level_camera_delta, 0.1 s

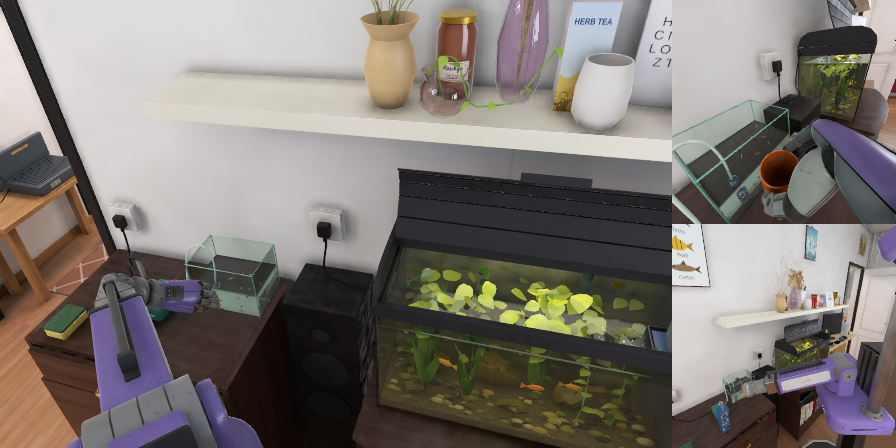R -403 849 935, 2 74 67, 100 0 -2, 46, tips 15 13 123, 21 72 123, 4 75 123, -12 70 120, -27 70 108. Camera 980, -4 58 82, 100 6 0

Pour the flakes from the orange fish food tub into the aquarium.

R512459482501512501485t500507499i500493499m500498499r500498500l499501500
